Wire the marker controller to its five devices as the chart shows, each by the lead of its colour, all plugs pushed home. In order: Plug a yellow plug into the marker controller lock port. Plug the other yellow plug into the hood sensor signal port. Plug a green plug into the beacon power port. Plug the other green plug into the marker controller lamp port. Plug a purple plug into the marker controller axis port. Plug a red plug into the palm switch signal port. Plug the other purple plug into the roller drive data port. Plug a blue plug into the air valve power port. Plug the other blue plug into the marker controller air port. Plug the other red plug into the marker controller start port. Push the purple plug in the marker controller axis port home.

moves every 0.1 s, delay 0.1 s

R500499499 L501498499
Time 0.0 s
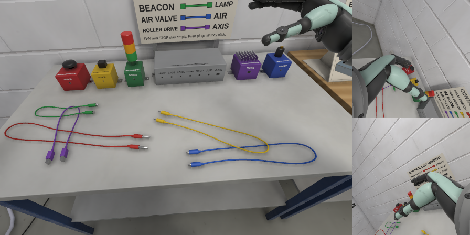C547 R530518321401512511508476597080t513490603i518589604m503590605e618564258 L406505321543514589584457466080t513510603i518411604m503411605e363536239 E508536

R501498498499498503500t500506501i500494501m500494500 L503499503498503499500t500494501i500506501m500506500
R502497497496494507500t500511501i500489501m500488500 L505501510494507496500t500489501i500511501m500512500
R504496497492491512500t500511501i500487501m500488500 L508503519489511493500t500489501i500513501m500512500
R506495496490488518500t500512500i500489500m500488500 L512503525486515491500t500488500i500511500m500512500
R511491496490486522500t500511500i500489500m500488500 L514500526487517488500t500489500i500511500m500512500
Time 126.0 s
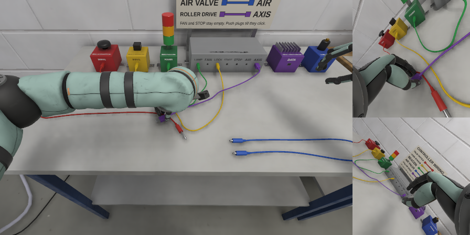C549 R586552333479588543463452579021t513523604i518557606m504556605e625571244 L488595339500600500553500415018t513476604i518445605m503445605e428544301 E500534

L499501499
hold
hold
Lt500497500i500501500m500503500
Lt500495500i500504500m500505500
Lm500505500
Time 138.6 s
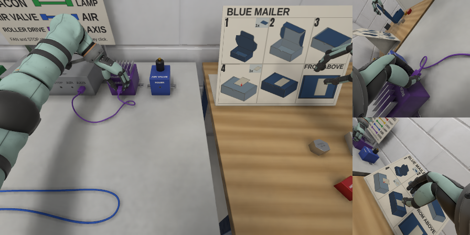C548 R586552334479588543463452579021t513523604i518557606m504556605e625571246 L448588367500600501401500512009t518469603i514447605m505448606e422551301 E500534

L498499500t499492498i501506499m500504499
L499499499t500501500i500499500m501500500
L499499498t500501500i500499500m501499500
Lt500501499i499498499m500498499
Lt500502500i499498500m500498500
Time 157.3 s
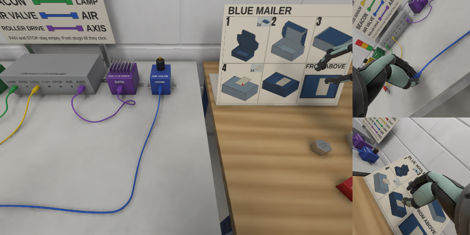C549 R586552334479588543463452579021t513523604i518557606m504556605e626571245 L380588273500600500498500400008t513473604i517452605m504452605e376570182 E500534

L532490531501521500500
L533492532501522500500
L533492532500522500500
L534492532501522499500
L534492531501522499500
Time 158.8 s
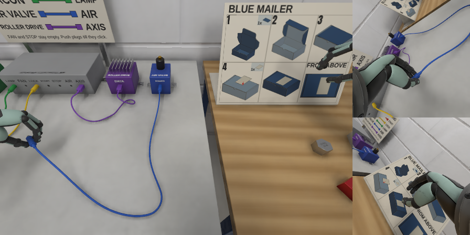C549 R586551333479588543463452579021t513523604i518557606m504556605e626571244 L413578305500600500430500428008t513473604i517452605m504452605e362548226 E500534

L500498498
B500503500
B501513500
B501526500
B501539499
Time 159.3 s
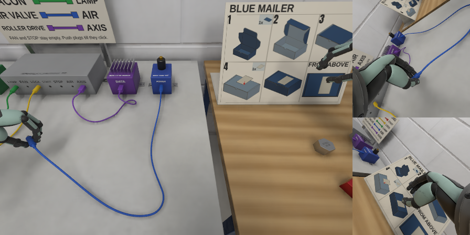C549 R585552333479588543463452579021t513523604i518557606m504556605e625571245 L412577305500600500430500428008t513473604i517452605m504452605e361548226 E500534

B502549499
B502557500
B502561500
B502560499
B502556499
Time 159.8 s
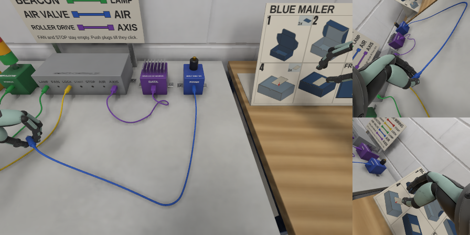C549 R586551333479588543462452579021t513523604i518557606m504556605e630571244 L413578305501600500430500428008t513473604i517452605m504452605e366548226 E500534

B502550500
B502540500
B501528500
L504497499500500501500 B500513500
hold
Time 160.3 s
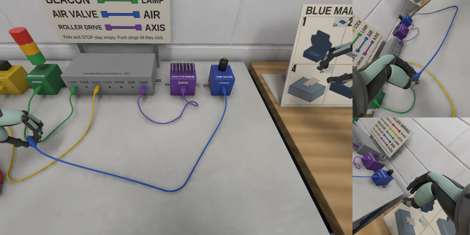C549 R587551333480588543462452579021t513523604i518557606m504556605e629571244 L414579305501600500430501428008t513473604i517452605m504452605e365548226 E500534

hold
hold
hold
hold
hold
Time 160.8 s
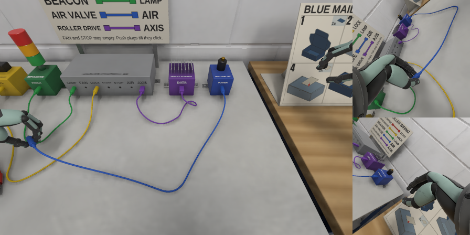C549 R586551333479588543463452579021t513523604i518557606m504556605e626571244 L413578305500600500430500428008t513473604i517452605m504452605e362548226 E500534

hold
hold
hold
hold
L511499508500506500500
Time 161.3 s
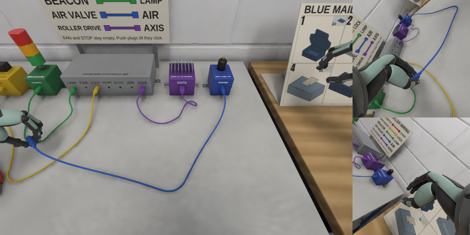C549 R586551333479588543463452579021t513523604i518557606m504556605e626571244 L413578305500600500430500428008t513473604i517452605m504452605e362548226 E500534

L523500517500511500500
L525499521500512500500e506478535
Re500501500 L525499523501513500500e507513541
L527499524501514499500e510535548
L531499526501516499500
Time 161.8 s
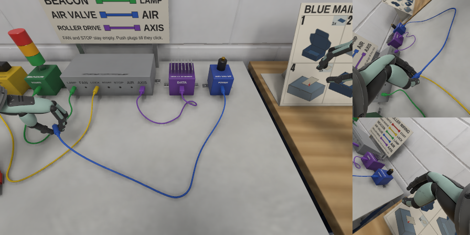C549 R586551333479588543463452579021t513523604i518557606m504556605e626571244 L425579315500600499417499444008t513473604i517452605m504452605e364542241 E500534

L535500528501517500500
L538500530501518500500
L538499530501518500500
L538499530501518500500
L537499530501518500500
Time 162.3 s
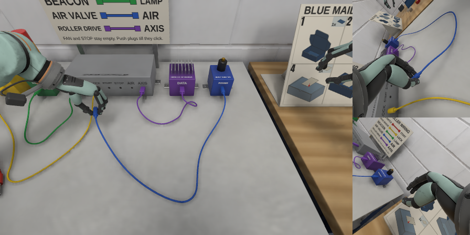C549 R586552333480588543463452579021t513523604i518557606m504556605e626571244 L442580330500600499404500471008t513473604i517452605m504452605e378557270 E500534

L533502530501517500500
L529505530501515500500
L520509528502510500500
L510513524502504500500
L502512520
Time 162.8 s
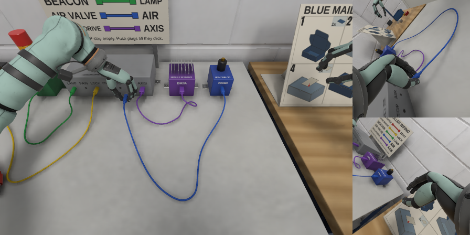C549 R586552333479588543463452579021t513523604i518557606m504556605e626571244 L460584348500600499400500501008t513473604i517452605m504452605e400559290 E500534

L499508518
L498503512
L498501505
hold
hold
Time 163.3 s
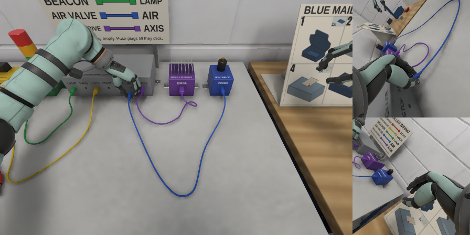C549 R586552333479588543463452579021t513523604i518557606m504556605e626571244 L460587355500600500400500500008t513473604i517452605m504452605e408559293 E500534

hold
hold
L499498502499501500500
L499498505
L499498506499501500500
L500498506499501500500
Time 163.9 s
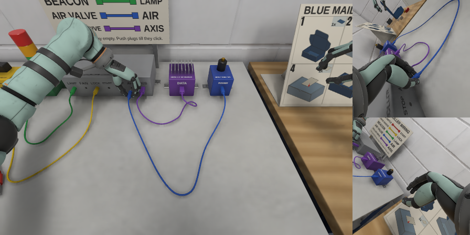C549 R586552333479588543463452579021t513523604i518557606m504556605e626571244 L460587356500600499400500501008t513473604i517452605m504452605e409559294 E500534

L499499505499501500500
L499499504
L499499504
L499498503
L499498501
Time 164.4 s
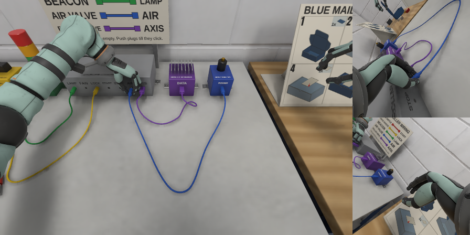C549 R586552333479588543463452579021t513523604i518557606m504556605e626571244 L460587360500600497400500503008t513473604i517452605m504452605e414557297 E500534

hold
hold
L499499501t502480493i500513495m500507498
Lt503472487i499519491m500510496
L498499501t502472487
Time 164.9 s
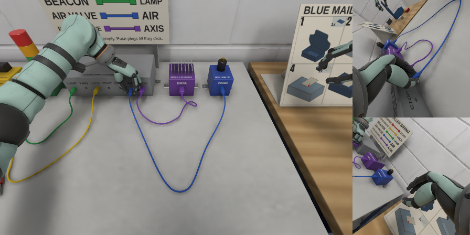C549 R586552333479588543463452579021t513523604i518557606m504556605e626571244 L460587361500600497400500503007t514472604i518452605m504452605e415556297 E500534

L498499501t502472487m500510495
L498499503
L498499505
L497499506
L497499507
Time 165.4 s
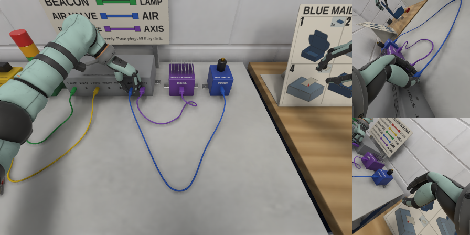C549 R586552333479588543463452579021t513523604i518557606m504556605e625571245 L460587362500600497400500503006t515471604i520452605m503452605e417555298 E500534

hold
hold
hold
hold
L497499504
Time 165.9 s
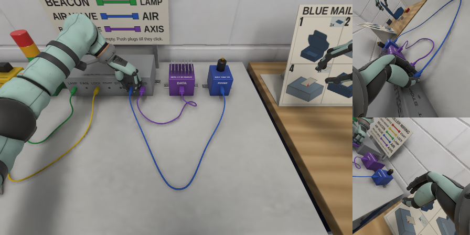C549 R586552334479588543463452579021t513523604i518557606m504556605e625571245 L459587364500600498400500504006t516471604i520452605m504452605e419555300 E500534

L497499505
L498500505
hold
hold
Lm500510495
L498499504t500486495i498509497m500505498
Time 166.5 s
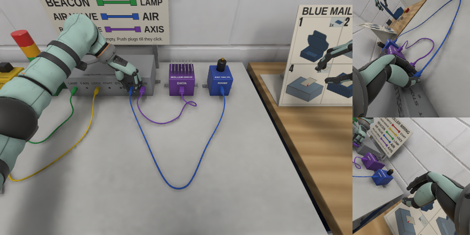C548 R586552334479588543463452579021t513523604i518557606m504556605e625571246 L459587364500600499400500504006t516471604i520452605m504452605e420555300 E500534

L499499502t500501500i500499500m499500500
L499499501m500499500
L500499500t500501500i500499500m500498500
Lt500501500i500498500m500498500
Lt500503500i500497500m499496500
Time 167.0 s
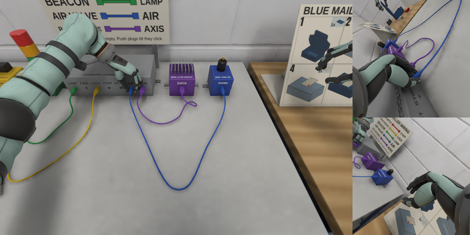C549 R586552333479588543463452579021t513523604i518557606m504556605e626571245 L460587363500600499400500504011t516473605i520449606m505450606e419555299 E500534

Lt498506499i499494499m499492499
Lt497504499m499492499
Lt497502500i498497500m499492500
L501499500
Lm498493501
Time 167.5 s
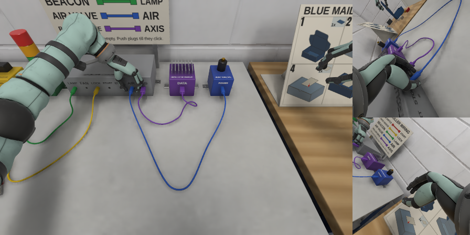C549 R586552333479588543463452579021t513523604i518557606m504556605e626571244 L460587363500600498400500503021t513478604i519443605m505446604e418555299 E500534

L501496499
L502485495
L501475489499498500500m497494502
L494473476500494500500m498498501
L487478467500489499500m500503500
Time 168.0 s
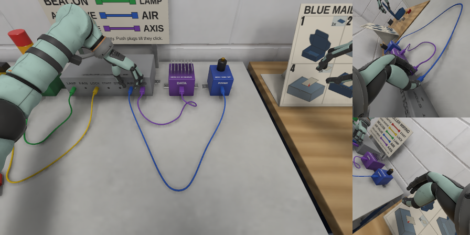C549 R586552333479588543463452579021t513523604i518557606m504556605e625571243 L459580359500600498400500501024t513478605i518444606m502439606e415553297 E500534

L479487473499481499500m501505500
L473495485499475499500
L472499492499473499500
L472499495500473499500
L472499495500473500500
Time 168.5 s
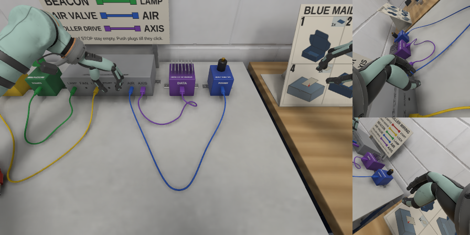C549 R586552333479588543463452579021t513523604i518557606m504556605e626571244 L447576350501600498408500461022t513478605i518444606m503443606e393555285 E500534

L472499495500473500500
L472499495500473500500
L472500495500473500500
L472500495500473500500
L472499495500473500500
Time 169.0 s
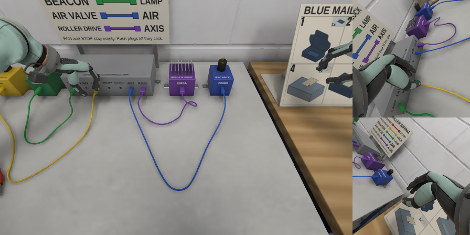C549 R586552333479588543463452579021t513523604i518557606m504556605e626571244 L432577348501600499440500420021t513478605i518444606m503443606e379552272 E500534

L473499495500473500500
L473499496500473500500
L472499496500473500500
L472500495500473500500
L473500495500473500500
